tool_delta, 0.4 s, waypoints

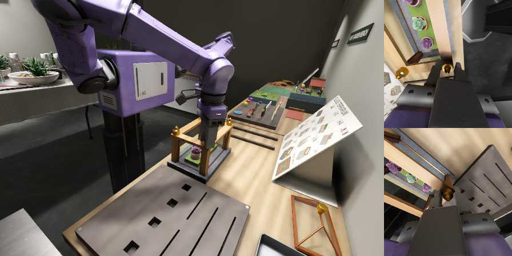R 65 263 464, 0 100 0, 30 0 -95, 34. L 68 263 698, 0 100 0, -61 0 79, 34. Base. Camera 392, 3 43 90, 100 -7 0

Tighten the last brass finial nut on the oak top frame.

R501500500501500367500 L500500499500500367500 B500500500
